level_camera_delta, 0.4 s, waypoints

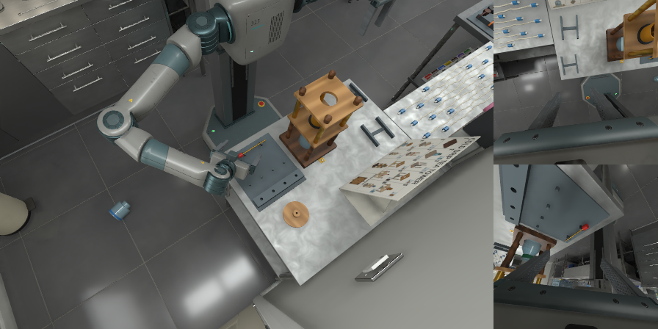R 4 947 460, 30 64 70, -92 0 39, 128. L 474 726 864, 0 100 0, -83 0 -56, 73. Base. Camera 1901, 2 92 39, 100 -2 0

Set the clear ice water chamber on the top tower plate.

R501500501500500500501 L501501501500500500500 B491476492
